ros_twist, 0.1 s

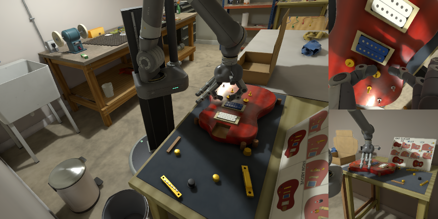R 368 270 915, 0 0 -100, -38 -92 0, 26, tips 0 -27 159, 30 123 159, 0 22 160, -30 124 157. Base. Camera 995 -121 1386, -81 13 -58, 24 96 -11

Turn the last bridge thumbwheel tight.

twist: {linear: {x: -0.035, y: 0.080, z: -0.001}, angular: {x: 0.00, y: 0.00, z: 0.00}}
gripper: {position: 0.021}
thumb: {thumb_x: 0.000, thumb_y: 0.000, thumb_z: 0.000}
index: {index_x: 0.000, index_y: 0.000, index_z: 0.000}
middle: {middle_x: 0.000, middle_y: 0.000, middle_z: 0.000}
ring: {ring_x: 0.000, ring_y: 0.000, ring_z: 0.000}
cmd_vel: {linear: {x: 0.000, y: 0.000}, angular: {z: 0.00}}
